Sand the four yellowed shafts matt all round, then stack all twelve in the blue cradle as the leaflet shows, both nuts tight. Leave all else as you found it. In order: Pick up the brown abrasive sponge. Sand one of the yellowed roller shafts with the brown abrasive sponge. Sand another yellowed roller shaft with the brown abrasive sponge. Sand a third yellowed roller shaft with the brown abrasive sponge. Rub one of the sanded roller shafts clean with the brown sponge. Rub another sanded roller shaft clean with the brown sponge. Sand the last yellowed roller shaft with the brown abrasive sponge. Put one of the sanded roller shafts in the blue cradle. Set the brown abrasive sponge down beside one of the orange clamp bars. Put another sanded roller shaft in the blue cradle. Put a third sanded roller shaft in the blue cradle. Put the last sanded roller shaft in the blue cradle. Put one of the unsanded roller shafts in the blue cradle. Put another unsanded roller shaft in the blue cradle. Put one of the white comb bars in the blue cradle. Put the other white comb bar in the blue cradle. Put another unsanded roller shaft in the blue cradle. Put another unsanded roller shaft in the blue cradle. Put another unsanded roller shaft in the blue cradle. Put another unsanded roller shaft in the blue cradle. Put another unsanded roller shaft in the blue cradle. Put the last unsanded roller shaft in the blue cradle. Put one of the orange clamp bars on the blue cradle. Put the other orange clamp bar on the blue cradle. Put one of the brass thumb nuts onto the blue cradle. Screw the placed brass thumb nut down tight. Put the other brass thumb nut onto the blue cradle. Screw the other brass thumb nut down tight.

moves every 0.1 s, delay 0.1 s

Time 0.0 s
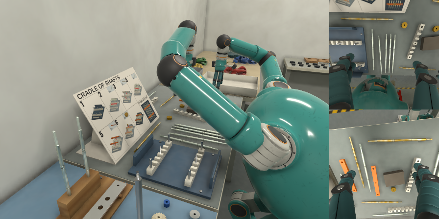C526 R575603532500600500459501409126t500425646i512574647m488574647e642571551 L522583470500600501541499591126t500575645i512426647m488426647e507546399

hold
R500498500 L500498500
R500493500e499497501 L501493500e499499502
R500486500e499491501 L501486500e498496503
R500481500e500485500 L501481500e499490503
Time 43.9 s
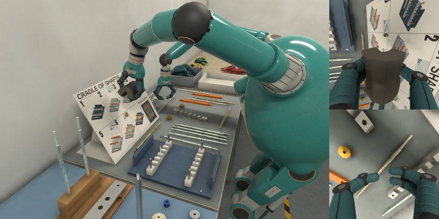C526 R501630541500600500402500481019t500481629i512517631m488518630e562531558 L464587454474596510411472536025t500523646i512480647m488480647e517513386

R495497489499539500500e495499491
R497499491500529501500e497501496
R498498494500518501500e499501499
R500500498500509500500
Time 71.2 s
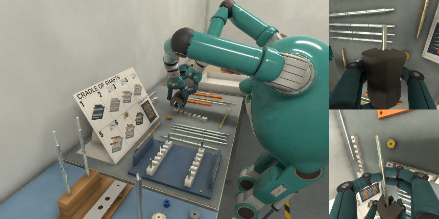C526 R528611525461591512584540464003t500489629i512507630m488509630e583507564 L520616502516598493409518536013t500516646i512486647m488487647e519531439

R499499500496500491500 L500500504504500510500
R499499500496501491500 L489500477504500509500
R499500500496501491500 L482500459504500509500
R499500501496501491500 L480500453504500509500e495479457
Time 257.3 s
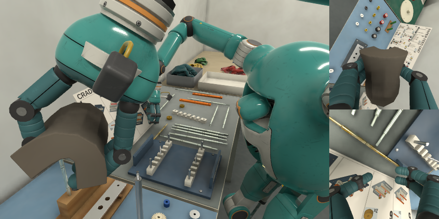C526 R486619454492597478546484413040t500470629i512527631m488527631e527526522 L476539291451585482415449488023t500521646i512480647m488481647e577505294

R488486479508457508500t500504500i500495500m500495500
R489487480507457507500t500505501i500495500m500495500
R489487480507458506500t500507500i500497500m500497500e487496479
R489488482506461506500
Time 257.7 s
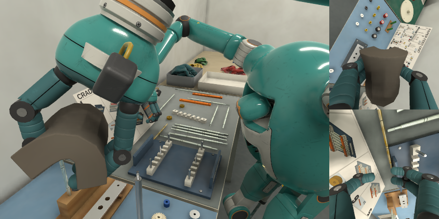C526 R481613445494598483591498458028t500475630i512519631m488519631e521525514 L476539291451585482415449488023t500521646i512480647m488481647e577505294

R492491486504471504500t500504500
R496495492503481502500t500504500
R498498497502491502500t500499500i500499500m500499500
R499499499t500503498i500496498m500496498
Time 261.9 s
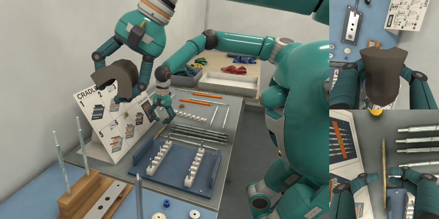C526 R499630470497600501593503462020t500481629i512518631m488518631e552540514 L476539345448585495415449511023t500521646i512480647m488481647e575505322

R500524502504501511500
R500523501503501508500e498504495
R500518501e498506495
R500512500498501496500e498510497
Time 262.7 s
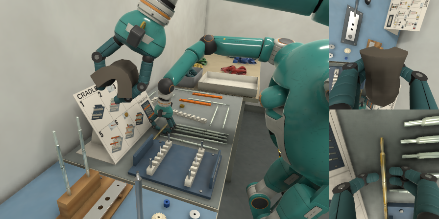C526 R499642471497600501592504460020t500481629i512518631m488518631e551548513 L476539345448585495415449511023t500521646i512480647m488481647e575505322

hold
hold
Rt500505500i500496500m500496500
Ri500495500m500495500
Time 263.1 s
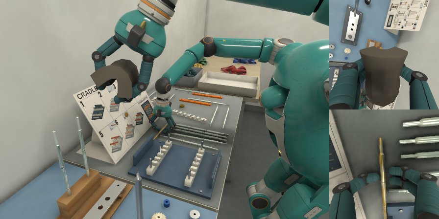C526 R500642470500600500592500460019t500482630i512517631m488517631e551548512 L476539345448585495415449511023t500521646i512480647m488481647e575505322

Rt500505500i500495500m500495500
Rt500504500i500495500m500495500
Rt500498500i500495500m500495500
Ri500495500m500495500
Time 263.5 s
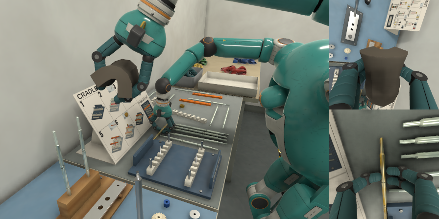C526 R500642470500600500592501460008t500486630i512511631m488511631e551548512 L476539345448585495415449511023t500521646i512480647m488481647e575505322

Ri500495500m500495500
Ri500495500m500495500
Rt500504498i500498498m500498498
Rt500512493i500493495m500493495
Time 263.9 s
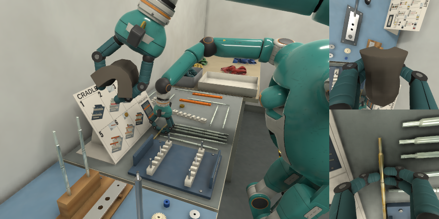C526 R500642470500600500592500460006t500484630i512507631m488506631e551548512 L476539345448585495415449511023t500521646i512480647m488481647e575505322

Rt500518489i500489492m500489492
Rt500518488i500487491m500487491
Rt500519488i500485491m500485491
Rt500519487
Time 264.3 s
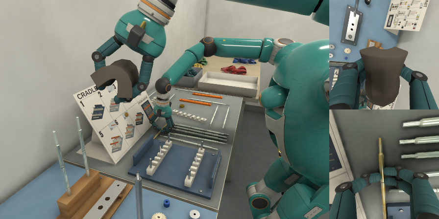C526 R500642470500600500592501460004t500486629i512507630m488507630e551548512 L476539345448585495415449511023t500521646i512480647m488481647e575505322

hold
Ri500484490m500484490
hold
L500500501
R500499500 L504500507500500497500
R500495500 L508500516500500494500
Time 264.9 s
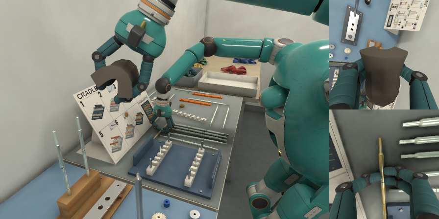C526 R500642470500600500592501460003t500486630i512507631m488507631e551548512 L477539345448586495415449511023t500521646i512480647m488481647e575505322

R500486500 L515499530500500489500
R500476500 L521498542500500485500
R503467499499499503500 L525498550500499482500
R508463498499497506500e509468515 L526499552500499481500e483485536
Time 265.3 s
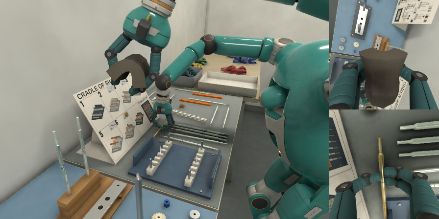C526 R500634470499600501592501461003t500486630i512507631m488506631e552542515 L484539359464593495407465510023t500522646i512480647m488481647e569500332

R516467498501493512500e514461519 L524500546500500482500e485488535
R524472497501490518500e518459523 L521500540500500485500
R531477497501489520500 L519502537500500486500
R534476497503488523500e520463515 L519499538500500486500
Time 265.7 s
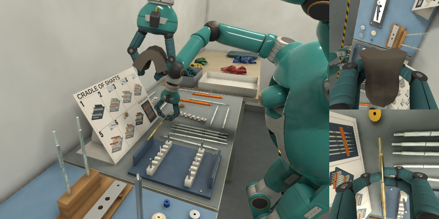C526 R506622470482598501593518469003t500486630i512506631m488506631e557529522 L493539377486599495401487510023t500522646i512480647m488481647e564497343

R538478496505487525500 L520500540500500485500
R534481495505489523500 L520507540500500485500
R525486497504492518500 L519517538500500485500
R514491498502495511500 L516530533501500487500
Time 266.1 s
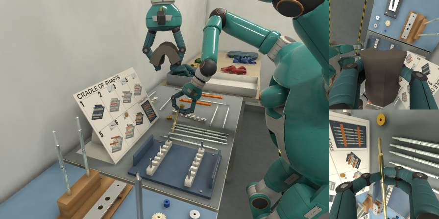C526 R521612469445584500583554488003t500486630i512506631m488506631e565517528 L504541396510599495401511510024t500522646i512480647m488481647e557498359

R506496499 L513544526501499490500
R501499499500499501500 L511553520500499492500
L510556518500500493500e488518505
L509557518500500493500e486520510
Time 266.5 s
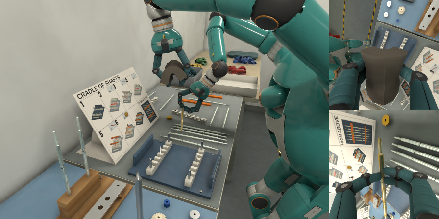C526 R523610469439580499579560492003t500486630i512506631m488506631e565518529 L509560408525597495404525509024t500522646i512480647m488481647e550505362

L509557518501500493500
L509556518501500494500
L509553517500500494500
L508544516500500495500
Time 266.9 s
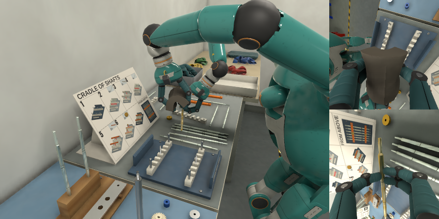C526 R523610469439580499579560492003t500486630i512506631m488506631e565518529 L513585416535594496407535510024t500522646i512480647m488481647e544517367

L506531515501500497500
L504519521501500499500
L504513532
L504510539
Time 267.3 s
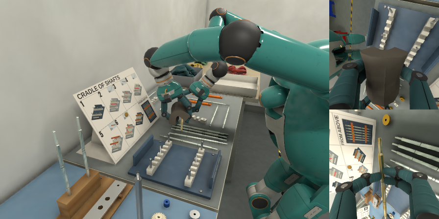C526 R523610469439580499579560492003t500486630i512506631m488506631e565518529 L516598424539592496409539510024t500522646i512480647m488481647e541524375

L505508540e499508535
L504507533
L502505522
L501502512
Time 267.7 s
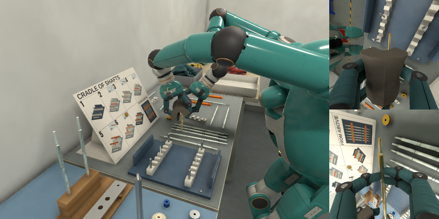C526 R523610469440580499580560492003t500486630i512506631m488506631e565518529 L517601439539592496409539510024t500522646i512480647m488481647e541527386

L501501505
Rt500519485i500485490m500484488
hold
hold
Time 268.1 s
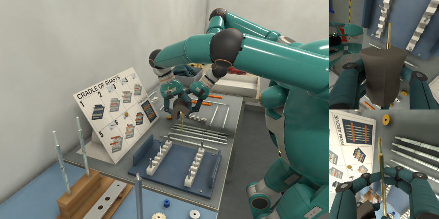C526 R523610469440580499579560492003t500486630i512506631m488506631e565518529 L518601442539592496408539510024t500522646i512480647m488481647e541528388

hold
R501500500500501500500 L500505499
R502501499 L500511499
R502501499 L502517499
R501500500500500500500 L505520500
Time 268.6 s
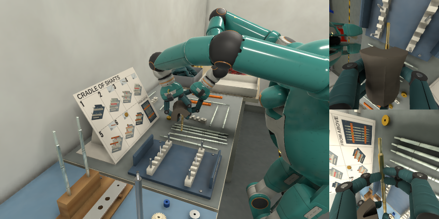C526 R524610469440580500579560492003t500486630i512506631m488506631e564518528 L518606441539592496408539510024t500522646i512480647m488481647e540530388

L507521500
L508519499t500496499i500503499m500503499
L507515499t500486494i500511496m500511496
L504509500t500474488i500520492m500519492
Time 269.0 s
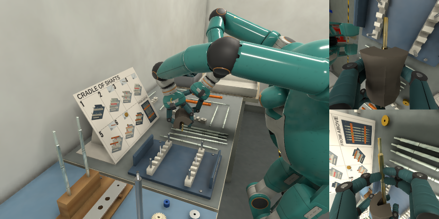C526 R524610469440580500579560492003t500486630i512506631m488506631e564518528 L521613441539592496408539510023t500521646i512481647m488482647e540533388

L502505500t500468483i500525489m500524489
L502503500t500476487i500520491m500519491
L501503500t500485493i500514495m500513495
L501502500t500490496i500510497m500510497
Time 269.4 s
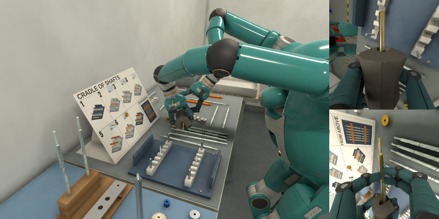C526 R524610469439580500579560492003t500487630i512506631m488506631e564518528 L522616441539592496408539510000t500501637i512496641m488496641e539534387

Lt500492498i500508498m500508498
Lt500494498i500506498m500506498
L500500500t500497500i500504500m500504500
Lt500500501i500501500m500502500
Lt500502502i500500501m500500501
Lt500503502i500499501m500499501
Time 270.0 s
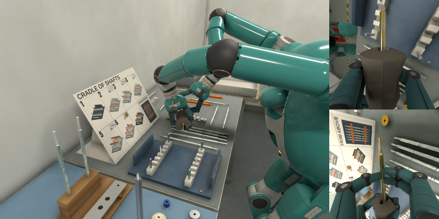C526 R524610469440580500579560492003t500486630i512506631m488506631e564518528 L522616441539592496408539510000t500504641i512495644m488495644e539534387

R500500500500500501500 L500500498500500499500t500504503i500498502m500498502
R500500500501500504500e497502494 L500500490499500496500t500503502m500498501
R501500500501500508500e495505493 L499500480499500492500i500499501m500499501
R501500500501500510500 L498499472499500490500
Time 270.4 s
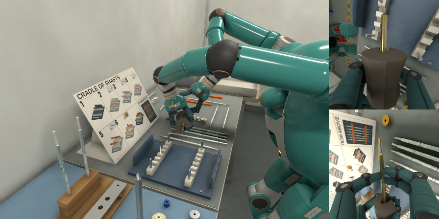C526 R524610469438578500578562492003t500486630i512506631m488506631e564518527 L522616440541591496409541510002t500510645i512491646m488492646e539535386

R501501501501500510500 L498499468499500490500t500499500
R500500500501500510500 L498498471499500490500m500501500
R501500500501500509500 L499499479499500490500t500499500
L501500502
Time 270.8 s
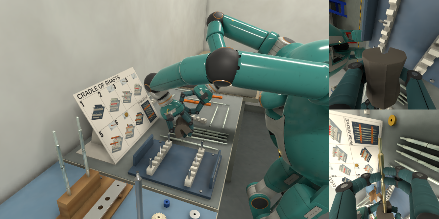C526 R523610469426567502566574493003t500486630i512506631m488506631e560523525 L522615426556583494418556509006t500513646i512489647m488490647e537540379

R500500500 L503500527e503506527
R500500500499499499500 L505500545500500501500
L505500551500500502500
R501501499499500498500 L506502547500500502500
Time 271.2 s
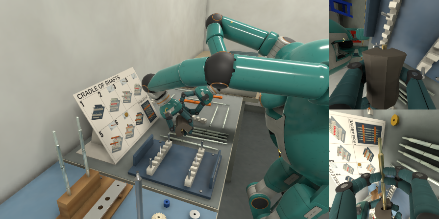C526 R523610469424565502565576493003t500487630i512506631m488506631e560523525 L523615438557582494419558509007t500513646i512489647m488490647e539544394

R500499499500500498500 L504500536500500503500
R500498499500500497500 L500500507500500504500
R500499499499500496500 L497500477501500505500
R499499499499500495500 L494500455501499505500
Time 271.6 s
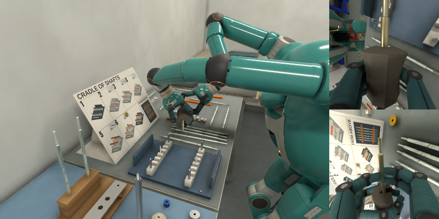C526 R524610469427568502568573493003t500487630i512506631m488506631e561522525 L524616448554584494416554509007t500514646i512489647m488489647e540542396

R500499500499500494500 L493500448501500505500
R500499501499500494500 L494500452501500505500t500498499
R500500502499500494500 L496501464500500505500e501482467
R500500501499500494500 L498501493500500507500
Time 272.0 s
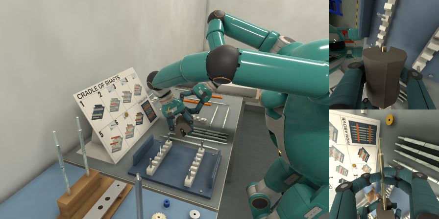C526 R523610469433574501574567492003t500487630i512506631m488506631e563519526 L521616428547588496412547509008t500514646i512489647m488489647e538534377

R500499501499500493500 L501500524501500508500
R500499500498500492500 L504500544501500508500
R500499500498500491500 L504500550501500508500
R500498499499500491500 L504500547501500509500
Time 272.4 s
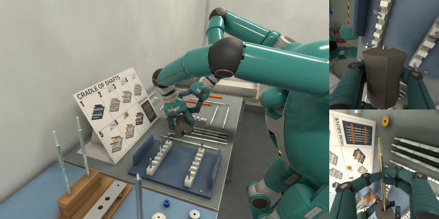C526 R524611469442581500581558491003t500487630i512506631m488506631e565516528 L521616438536593496407537510008t500514646i512489647m488489647e539532386

R500498499499500492500 L503500537501500509500
R500499499498500492500 L500500507501500509500
R499499500498500491500 L496501476501500509500
R499499500499500491500t500519486m500483487 L493500456501500509500
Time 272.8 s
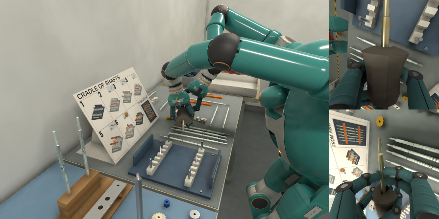C526 R524610469453588499588547491003t500487630i512506631m488506631e566513528 L522616448524597498403524510008t500514646i512489647m488489647e541527388

R499499500499500491500 L493501449501500508500e503477457
R499499501499500492500 L494500452501500508500e506477462
R500499501498500492500 L495500464501500509500e507481470
R500499501498501491500e500499498 L498500494501500509500
